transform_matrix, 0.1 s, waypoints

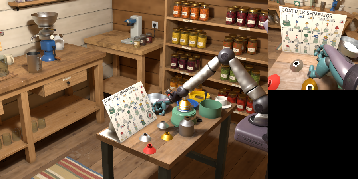R 671 196 146, 7 49 -87, 99 -15 0, 25, tips 16 20 107, 16 75 108, 7 44 74, -10 40 66, -22 39 60. Base. Camera -548 1798 1178, 61 -69 -39, -75 -66 0
matrix: 0.127 0.989 0.071 0.671 0.858 -0.145 0.493 0.196 0.498 -0.002 -0.867 0.146; gripper: 0.025; thumb: 0.016 0.020 0.107; index: 0.016 0.075 0.108; middle: 0.007 0.044 0.074; ring: -0.010 0.040 0.066; little: -0.022 0.039 0.060
base: 0.000 0.000 0.000

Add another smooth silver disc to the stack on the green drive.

matrix: 0.138 0.987 0.079 0.678 0.855 -0.159 0.494 0.232 0.500 0.000 -0.866 0.118; thumb: 0.016 0.019 0.107; ring: -0.010 0.040 0.065; little: -0.021 0.039 0.060
